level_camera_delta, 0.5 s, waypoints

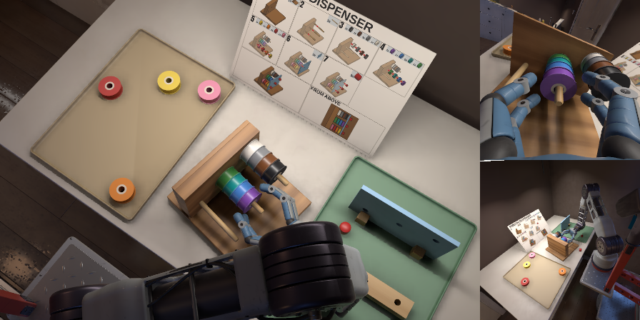R 25 1029 308, -65 14 75, 66 -38 65, 65, tips 19 -41 146, 18 40 146, -18 41 147, -18 -40 146. Base. Camera 1124, -1 93 37, 100 1 0

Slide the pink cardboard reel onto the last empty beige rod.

R528456475489499488501t500500500i500501500m500501500r500499500 B500500500
